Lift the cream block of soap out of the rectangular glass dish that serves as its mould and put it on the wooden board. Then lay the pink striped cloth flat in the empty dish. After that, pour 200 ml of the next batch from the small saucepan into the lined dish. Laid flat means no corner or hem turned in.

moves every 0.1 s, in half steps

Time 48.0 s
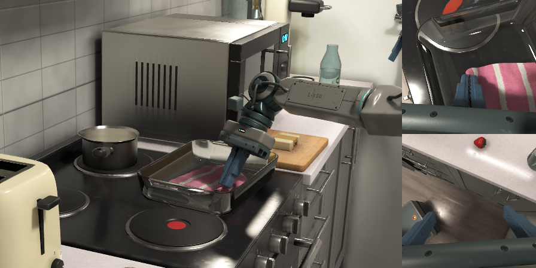C517 R663597781457590492486502599110e735585719 L514628573459584465434500576002e604573532

L509504485
hold
hold
hold
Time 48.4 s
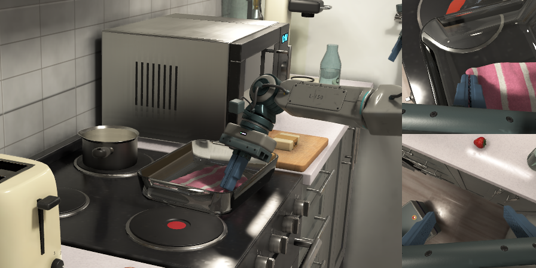C517 R663597781457590492486503599110e735585719 L515629572459584465434500575002e604572530

hold
L502496499500500500518
hold
hold
hold
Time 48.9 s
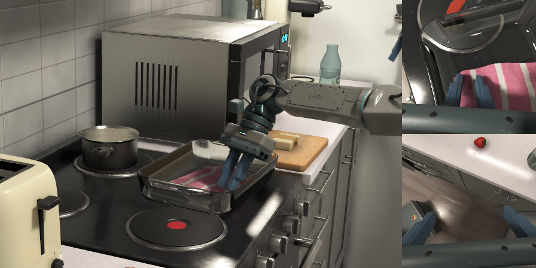C517 R663597781457590492486502599110e735585719 L515629572460585465434500576020e604572530

hold
L504496499
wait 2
L502480499
L502462501500502500505
L497448511500512500500
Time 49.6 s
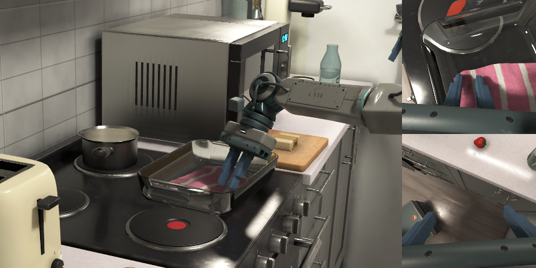C517 R663597781457590492486502599110e735585719 L515627572459584465435500576020e603571529

L493448522500524500512
L486460533500534500500
L484474541500542500518
L481484546500544500500
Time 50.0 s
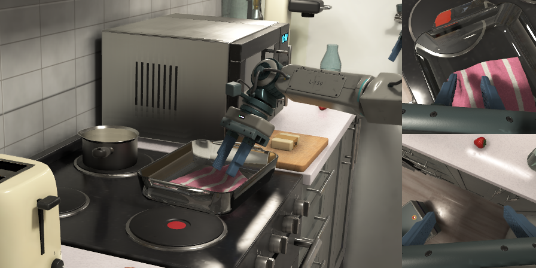C517 R663597781457590492486502599110e735585719 L513620576455585472447500585038e601567527

L481488546500546500507
L482488548500546500500
L483490546500546500505
L485490545502544499500
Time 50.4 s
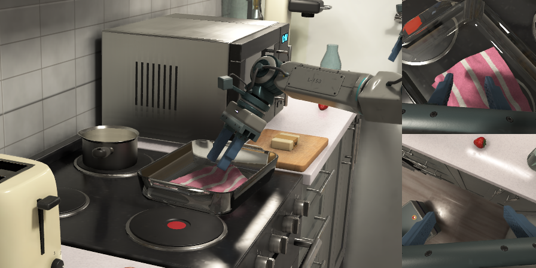C517 R663597781457590492486502599110e735585719 L509619584449585484471500596050e601567528

L488490540502542499500
L490490532502532499500
L493492522501524502500
L497494513
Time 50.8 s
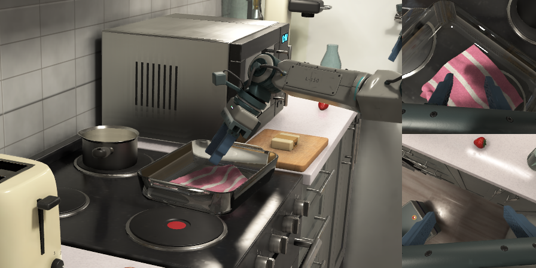C517 R663597781457590492486502599110e735585719 L507618590448585495490500600050e600567529

L502496506501506502503
L502496501500502500500
hold
hold
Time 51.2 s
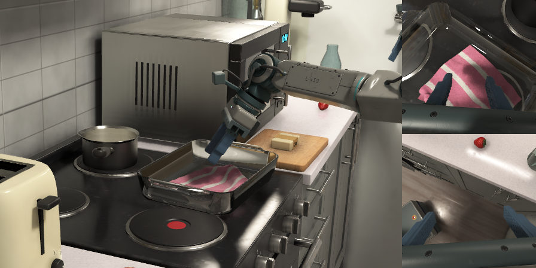C517 R663597781457590492486502599110e735585719 L507618591447585497493500600053e600567529

hold
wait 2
L500514500
L496532499500500500497
L494552500
